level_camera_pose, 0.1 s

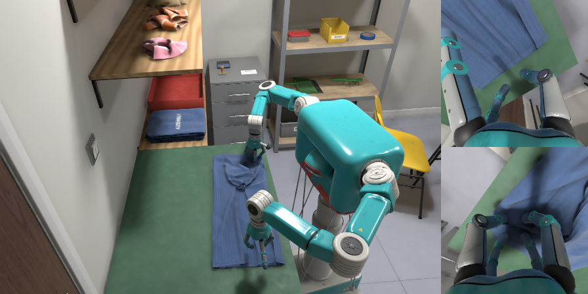R 130 1093 1338, 0 100 -1, -100 0 -4, 37, tips 0 -25 123, 26 0 123, 0 25 123, -26 0 123. L 92 997 723, 0 100 0, 99 0 14, 28, tips 0 20 123, 96 0 108, 0 -21 123, -96 0 109. Base. Camera 1112, -3 61 79, 100 4 0
R532773585500600499400500496037t500500500i500500500m500500500r500500500 L523749431500600500599500514028t500500500i500500500m500500500r500500500 B500500500

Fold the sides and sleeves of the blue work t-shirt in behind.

R531768584499600500400499496038i501500499 Lt500501500
